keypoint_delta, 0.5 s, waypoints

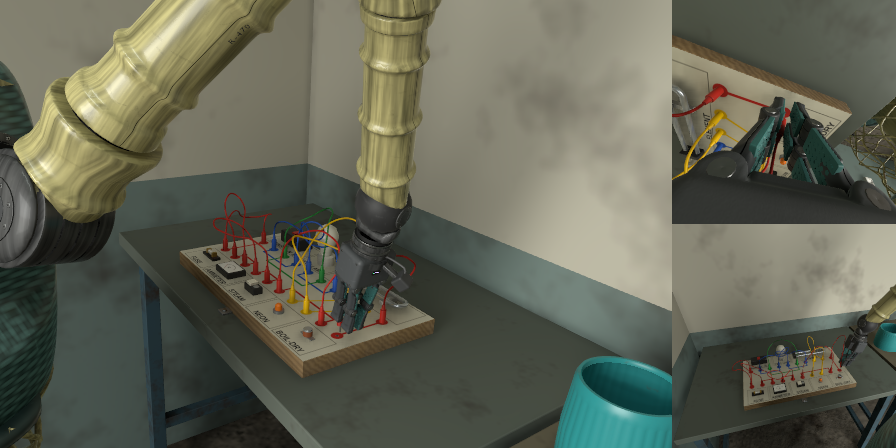R 47 482 916, -17 96 24, -78 2 -63, 11. Base. Camera 566, 2 33 95, 100 -5 0

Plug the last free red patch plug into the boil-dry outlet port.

R492511505503503483519503496 B500500500
